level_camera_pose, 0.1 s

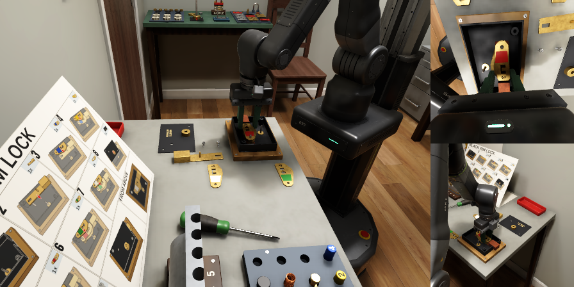R 110 441 722, 0 100 0, -99 0 -13, 33. Base. Camera 489, 2 58 81, 100 -3 0
R528610430500600500401500487033 B500500500

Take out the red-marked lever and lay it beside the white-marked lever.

R527605430500600500401500487024
